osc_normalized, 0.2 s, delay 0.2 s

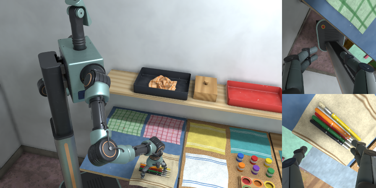R 297 -423 838, 5 11 -99, 100 3 6, 116, tips 0 -67 146, 12 66 147, -12 66 147. L 122 168 800, -12 -22 -97, -7 -97 23, 59, tips 0 39 146, 12 -38 146, -12 -38 146. Base. Camera -149 -1214 1975, 34 75 -56, 92 -40 2

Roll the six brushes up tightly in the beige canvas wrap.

[0.029, 0.041, -0.003, -0.043, -0.004, 0.218, -0.87, 0.000, 0.000, 0.000, 0.000, 0.000, 0.000, 0.000, 0.000, 0.000, 0.000, 0.000, 0.000, 0.000, 0.000, 0.000, 0.06, 0.000, 0.000, 0.000, 0.000, 0.000, 0.000, 0.000, 0.000, 0.000, 0.000, 0.000, 0.000]
